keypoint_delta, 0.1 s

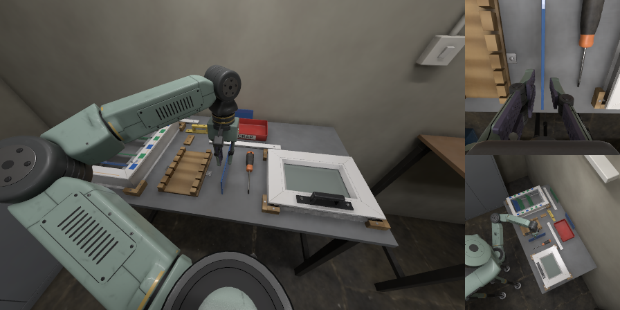R -26 378 374, -1 100 -3, 99 0 -15, 22. Base. Head -4 44. Camera 489, 0 70 72, 100 0 0

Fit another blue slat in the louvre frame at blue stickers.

R502516514503501508503501508 B500500500
